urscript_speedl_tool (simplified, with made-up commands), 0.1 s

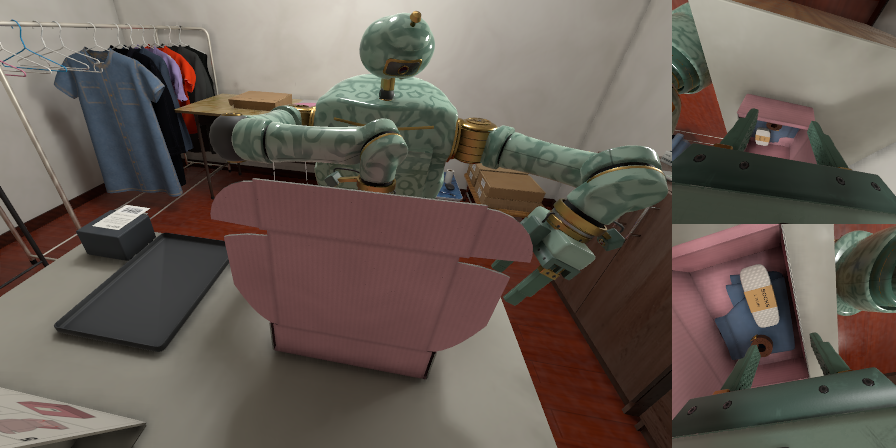R 81 370 493, 0 100 -1, 18 0 98, 70. L 304 345 379, -37 93 7, -18 0 -98, 70. Base. Camera 1266, 2 54 84, 100 -4 0

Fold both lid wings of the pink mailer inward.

right: speedl(in_tool([0.016, 0.072, 0.113, 0.00, 0.00, 0.00]), a=5)
right: rq_move(153)
left: speedl(in_tool([-0.039, 0.172, -0.034, -0.01, -0.72, 0.01]), a=5)
left: rq_move(186)
set_base([0.000, 0.000, 0.00])
